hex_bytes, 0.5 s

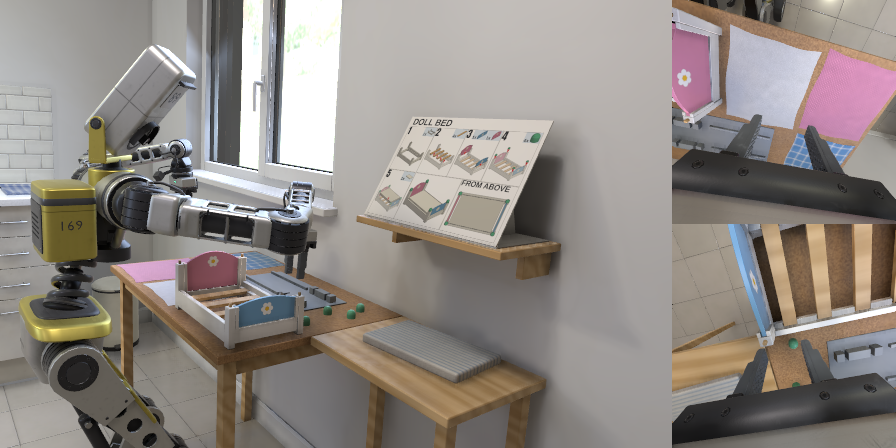R -89 386 1406, -4 100 -3, -61 0 80, 47. L -471 306 1746, 7 100 5, -61 0 80, 60. Base. Camera 547, 1 18 98, 100 -6 0

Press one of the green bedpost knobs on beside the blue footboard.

5A0885AB27FF9707FE926800800800800800800739800800800
